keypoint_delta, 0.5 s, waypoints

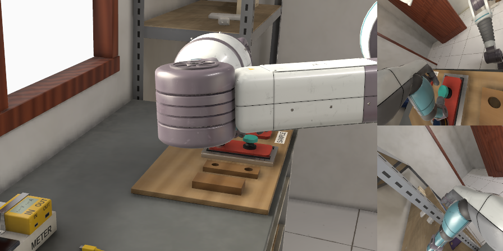R 199 121 1695, -58 39 72, 80 10 59, 119, tips 21 -14 152, 30 130 154, 6 130 155. L 170 465 1305, -18 94 28, -84 0 -55, 22, tips 24 -29 133, 25 -87 135, 9 -54 91. Camera 535, 1 32 95, 100 -4 0

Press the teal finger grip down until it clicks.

R500500500500500499499500500t500500500m500500500 L498497503507503495499503490t500499500i500501500m500499501
